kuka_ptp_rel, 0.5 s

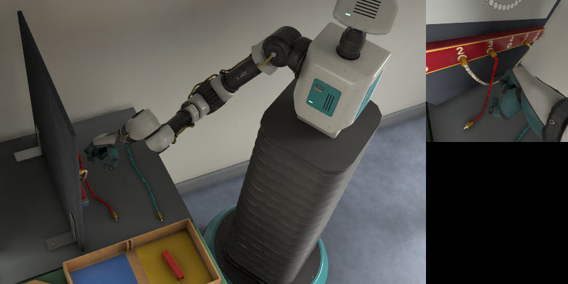R joints 10 31 97 -2 -81 92, 489 -485 159, 40 10 -91, 15 -99 -4, 14, tips 17 26 107, 17 67 108, 7 43 74, -10 40 66, -21 39 60. Torso joints 392. Base. Camera 1318 264 1681, -58 -27 -77, -56 82 13

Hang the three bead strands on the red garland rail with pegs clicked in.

PTP_REL {A1 -7.55, A2 2.57, A3 -4.37, A4 17.70, A5 24.35, A6 -28.76}
GRIP(14.4)
